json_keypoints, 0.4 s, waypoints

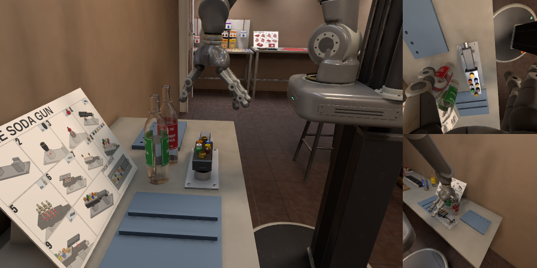R 419 23 212, 3 -1 -100, -99 14 -3, 152, tips 0 -92 176, 30 125 157, 0 91 177, -30 124 157. Base. Camera 298 879 451, 15 -91 -39, -98 -17 2
{"arm": {"points": [415.8, 23.4, 331.6, 504.5, 10.4, 214.2, 334.0, 34.7, 209.1], "thumb": [0.0, -91.7, 176.1], "index": [30.3, 124.7, 157.0], "middle": [0.0, 91.0, 177.4], "ring": [-30.3, 124.4, 156.8]}, "base": [0.0, 0.0, 0.000]}

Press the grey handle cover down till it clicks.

{"arm": {"points": [411.7, 22.8, 350.4, 498.4, 11.2, 231.4, 327.9, 35.6, 229.5], "thumb": [0.0, -93.0, 175.9], "index": [30.3, 124.0, 157.6], "middle": [0.0, 89.9, 177.6], "ring": [-30.3, 124.2, 157.2]}}
